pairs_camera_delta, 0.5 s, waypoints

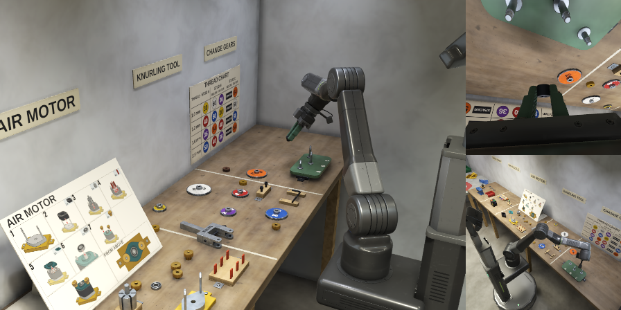R 234 -75 2087, -56 77 29, 4 37 -93, 21. Base. Camera 836, 1 -93 -37

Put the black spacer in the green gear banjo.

position x=+95 y=-4 z=+31 rotation rx=+0.9 ry=+7.4 rz=+18.5 grip=-20
